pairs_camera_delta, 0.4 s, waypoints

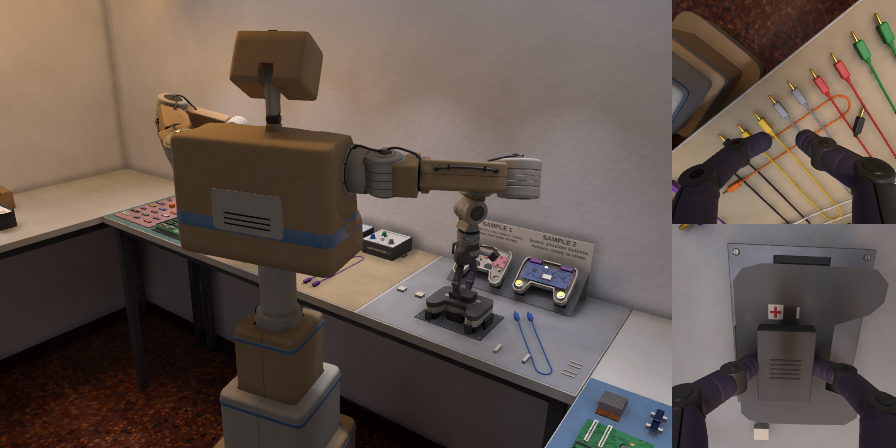R 346 183 1563, 1 94 35, -62 28 -73, 37, tips 0 -26 145, 0 27 146. L -307 -7 1889, 1 94 35, -28 -34 90, 18, tips 0 18 146, 0 -17 146. Base. Camera 793, 0 -94 -35

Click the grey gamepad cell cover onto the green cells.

R: position x=-1 y=+13 z=+4 rotation rx=+0.0 ry=-0.1 rz=-0.1 grip=-16 thumb thumb_x=+0 thumb_y=+42 thumb_z=-23 index index_x=+0 index_y=-57 index_z=-39 | L: position x=-1 y=+0 z=+0 grip=-1 thumb thumb_x=+0 thumb_y=+0 thumb_z=+0 index index_x=+0 index_y=+1 index_z=+0 | base forward=+0 left=+0 turn_left=+0.0
